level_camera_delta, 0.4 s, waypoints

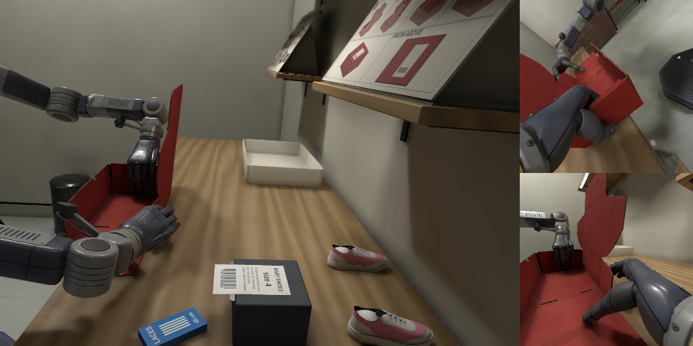R -224 359 665, -29 60 75, 60 -50 62, 96, tips 29 -7 124, 21 106 124, 4 106 125, -13 107 122, -28 105 102. L -319 363 922, 0 100 -4, 3 4 100, 18, tips 15 -27 125, 22 -61 127, 2 -58 124, -11 -57 122, -28 -76 109. Base. Camera 1193, 3 30 95, 100 -9 0

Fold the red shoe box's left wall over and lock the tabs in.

R499510499500500498500t485488495i500500500m500500500r500500500l500500500 L500501507500500501488t501503500i499505498m500503499r498504500l500500500 B500500500
